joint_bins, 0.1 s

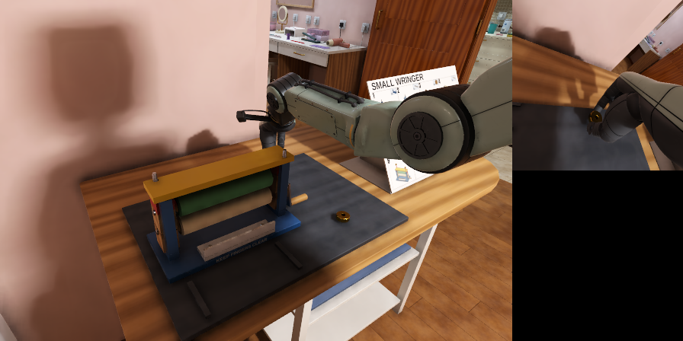R joints 3 42 48 -19 -56 33, 851 -77 45, 0 0 -100, 87 -50 0, 12, tips 19 33 149, 21 76 150, 8 53 82, -13 48 73. Torso joints 688. Base. Camera 219 388 474, 71 -48 -51, -55 -84 2

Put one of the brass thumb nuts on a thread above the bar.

127 124 142 132 120 120 0 128 128 129 128 128 128 128 128 128 128 128 128 128 128 128 128
